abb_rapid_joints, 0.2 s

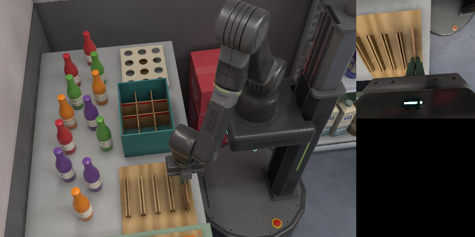R joints -50 41 110 0 29 139, 352 245 81, 0 0 -100, -100 -1 0, 2. Torso joints 473. Base. Camera 453 873 1238, -8 -60 -79, -99 14 0
MoveAbsJ [-49.7,40.7,110.1,0.4,29.1,138.9], vmax, fine, tool0;
g_MoveTo 2.1;
Set_torso [472.7];
Set_base [0.0,0.0,0.0];

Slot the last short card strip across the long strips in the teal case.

MoveAbsJ [-49.5,34.6,109.9,-0.3,35.3,133.5], vmax, fine, tool0;
g_MoveTo 0.1;
Set_base [-0.2,-0.1,0.0];
